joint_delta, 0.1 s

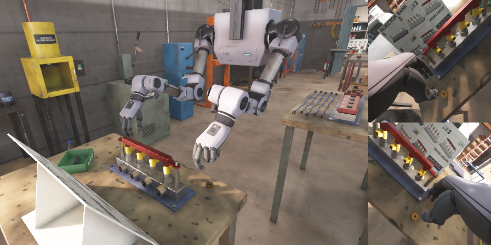R joints 29 -8 86 0 -79 -10, 625 -192 106, 0 1 -100, 98 21 0, 38, tips 15 20 124, 23 73 125, 5 73 126, -11 40 66, -27 38 59. L joints 29 -8 86 -1 -79 -10, 625 193 105, 0 -1 -100, -98 20 0, 38, tips 15 -20 124, 23 -73 125, 5 -73 125, -11 -40 66, -27 -38 60. Torso joints 527. Base. Camera 1119 533 495, -70 -61 -38, -65 76 -3

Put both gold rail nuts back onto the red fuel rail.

R470508482508547495500t500500500i500499500m500500500r500500500l500500500 L469509484509546491501t500500500i500500500m500500500r500500499l500500500 B500500500
